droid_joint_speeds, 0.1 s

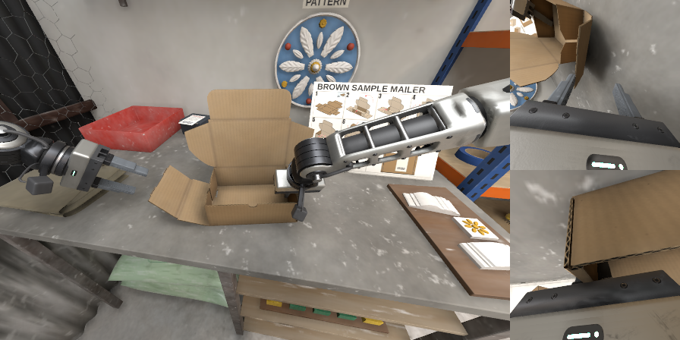R joints 112 29 -123 113 -111 59 -91, 479 -100 23, 47 2 -88, -5 100 -1, 9. L joints 103 81 -107 99 -46 59 -167, 451 302 94, 28 -69 -66, -4 68 -73, 70. Torso joints 308. Base. Head 0 37. Camera 125 0 375, 80 0 -60, 0 -100 0

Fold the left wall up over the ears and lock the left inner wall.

[0.00, -0.01, 0.00, -0.01, 0.01, 0.00, 0.00, 0.94, 0.00, 0.00, -0.01, -0.02, 0.01, 0.00, -0.02, 0.37, -0.001, 0.000, 0.000, 0.00, 0.00, 0.00]
